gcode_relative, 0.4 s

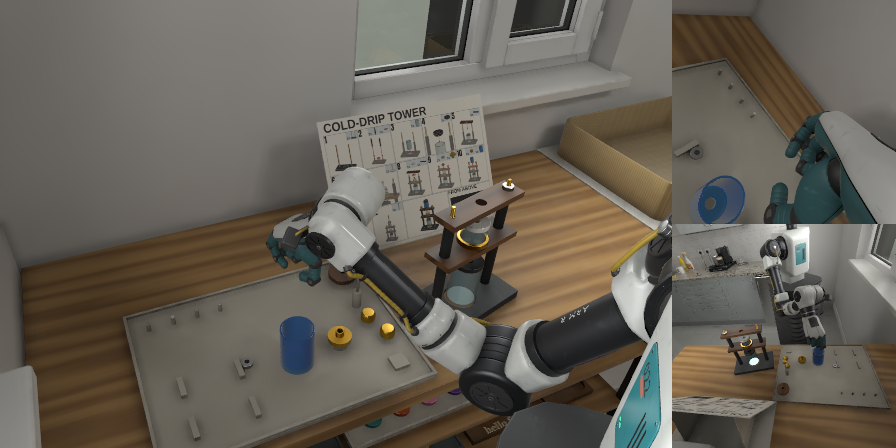R 522 -311 178, 0 1 -100, 93 -36 0, 17, tips 17 24 106, 17 70 108, 6 43 74, -10 40 66, -22 39 60. Base. Camera 201 343 825, 29 -75 -60, -92 -38 4

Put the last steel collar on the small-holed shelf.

G91 G1 X35.7 Y48.2 Z-70.7 A0.0 B0.0 C-4.7 S17.6
